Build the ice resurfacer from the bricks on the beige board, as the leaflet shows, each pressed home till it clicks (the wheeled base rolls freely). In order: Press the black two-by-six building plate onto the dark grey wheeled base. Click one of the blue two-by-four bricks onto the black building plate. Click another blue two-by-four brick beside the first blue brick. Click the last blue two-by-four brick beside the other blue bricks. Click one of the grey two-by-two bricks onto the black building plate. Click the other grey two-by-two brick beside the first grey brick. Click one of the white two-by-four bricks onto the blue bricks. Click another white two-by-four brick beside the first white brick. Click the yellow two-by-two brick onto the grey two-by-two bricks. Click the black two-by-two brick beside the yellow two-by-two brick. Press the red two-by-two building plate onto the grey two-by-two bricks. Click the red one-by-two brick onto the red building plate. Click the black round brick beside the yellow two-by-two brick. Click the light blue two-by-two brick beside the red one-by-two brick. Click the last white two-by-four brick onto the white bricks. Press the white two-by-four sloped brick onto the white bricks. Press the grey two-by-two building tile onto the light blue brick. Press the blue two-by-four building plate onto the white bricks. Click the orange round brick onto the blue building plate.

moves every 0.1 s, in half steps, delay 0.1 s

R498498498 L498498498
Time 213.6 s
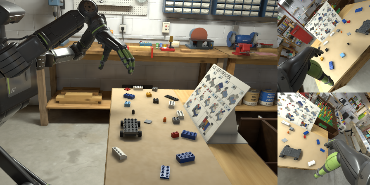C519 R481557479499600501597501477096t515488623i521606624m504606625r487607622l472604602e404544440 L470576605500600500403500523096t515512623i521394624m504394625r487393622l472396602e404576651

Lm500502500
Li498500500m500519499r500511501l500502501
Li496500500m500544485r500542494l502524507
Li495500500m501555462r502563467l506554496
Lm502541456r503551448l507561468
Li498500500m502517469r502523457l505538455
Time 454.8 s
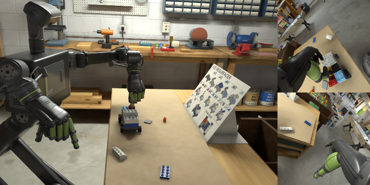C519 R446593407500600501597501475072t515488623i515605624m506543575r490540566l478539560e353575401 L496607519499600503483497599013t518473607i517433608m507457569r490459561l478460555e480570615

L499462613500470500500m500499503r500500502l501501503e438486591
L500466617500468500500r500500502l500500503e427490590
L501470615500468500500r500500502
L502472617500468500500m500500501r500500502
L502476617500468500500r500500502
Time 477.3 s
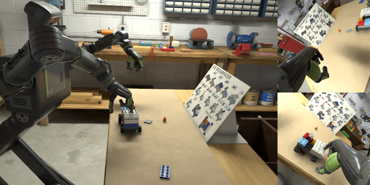C519 R486611505500600500599500516049t515503625i515590626m506543574r490540566l478539559e434530435 L498593611500600500413500549012t517472607i517434608m507456574r490460566l478461559e418575660

R498518498
R497524496
R497530496i501501500
R499536494
R499538494
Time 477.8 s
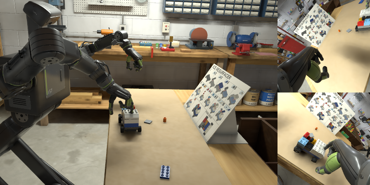C519 R486612505503600501599497516049t515503625i514591625m506543574r490540566l478539559e435532434 L497593611501600500413501549012t517472607i517434608m507456574r490460566l478461559e418575660

hold
R499530494i502500500
R499508494e499488510
R499486494
R499482496i501498501
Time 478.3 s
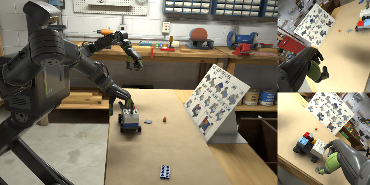C519 R486612505504600501599496516050t515503625i515592625m506543574r490540566l478539559e435532434 L497593611500600500413501549012t517472607i517434608m507456574r490460566l478461559e418575660

R498486498
Ri499499500
R498496498
R500496498i499500500 L499496496t499506500i499494500
R500486498 L503492490500504500500t499508500i499492500
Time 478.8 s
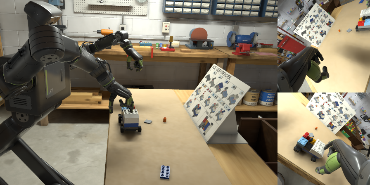C519 R486610505500600500599500516049t515503625i515590625m506543574r490540566l478539559e434530435 L498593611500600500413500549012t517472607i517434608m507456574r490460566l478461559e418575660

R497472494 L505488475500512500500i499493500
R488462473 L511494450500526500500
R477460449500502500500 L518506425500540500500
R467462420500504500500e425494437 L522520406502550500500
R458466399500504500500e407506424 L523530398500554500500
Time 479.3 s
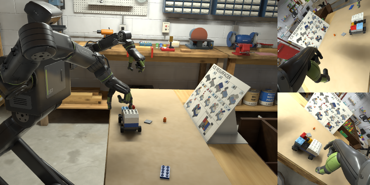C519 R484603500500600500599500515049t515503625i515590625m506543574r490540566l478539559e427528429 L500593602500600500423500564024t516480607i516426608m507456574r490460566l478461559e426573659

R453470391500504500500e398524415 L525536398500554500500
R453472389500504500500e394538419 L525540398500554500500
R455476387500504500500 L525544398500556500500
R455480391500504500500e400580433 L525544400498554498500
R453482387498506502500e401594441 L525548400500554498500
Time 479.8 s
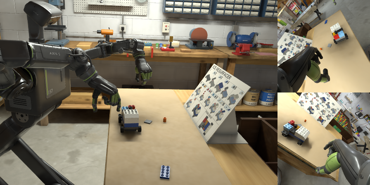C519 R472595471501600501599499511049t515503625i515590625m506543574r490540566l478539559e399536408 L507603574499600500464499593024t516480607i516426608m507456574r490460566l478461559e449571649

R453484387498506502500 L525550400500556498500
R455484387498504500500 L525552400500556500500
R454486385498504500500 L525554400500554500500e582520402
R455490387498506500500 L524556408500550498500e569520400
R453492387500506500500 L521556418500546498500
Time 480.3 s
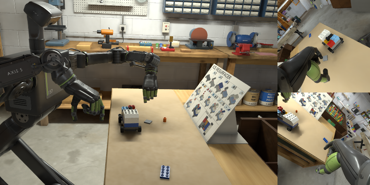C519 R460591441500600500600500507049t515503625i515590625m506543574r490540566l478539559e374562397 L514618547499600500515500599024t516480607i516426608m507456574r490460566l478461559e473576627

R455494391498506500500 L514554438500534498500
R458498399498506502500 L509548458500522498500
R465504418 L504534483498512498500
R473508437498504500500 L502524498
R483510462 L501510504500500500500
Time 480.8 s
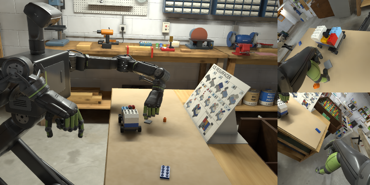C519 R449592413500600501600500503049t515503625i515590625m506543574r490540566l478539559e361582398 L518631532500600500542500591024t516480607i516426608m507456574r490460566l478461559e482583609

R491510481
R497508492 L498498502
hold
hold
R499496504
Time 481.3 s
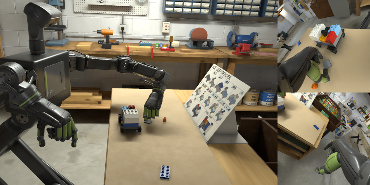C519 R447594407500600500600500501049t515503625i515590625m506543574r490540566l478539559e358586400 L518633532500600500542500591024t516480607i516426608m507456574r490460566l478461559e482583608

hold
hold
R499496504
R499494506 L497496504
hold
hold
R499498504
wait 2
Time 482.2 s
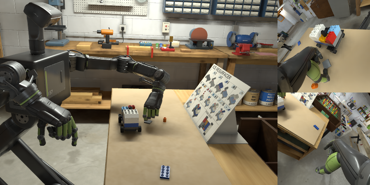C519 R447594408500600500600500501049t515503625i515590625m506543574r490540566l478539559e359585399 L518633532500600500542500591024t516480607i516426608m507456574r490460566l478461559e482583609

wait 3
L497504504502502502500
L497510506504504503500
L497516504
L499516504
L499512504500502500500
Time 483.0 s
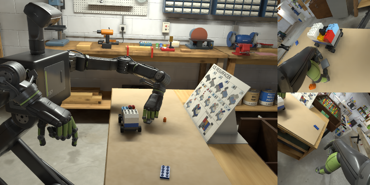C519 R447594408500600500600500501049t515503625i515590625m506543574r490540566l478539559e359585399 L517636533498600502544499590024t516480607i516426608m507456574r490460566l478461559e482584607

L498506502
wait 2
L498498502
hold
Lt501494500i501505500
hold
Li501505500
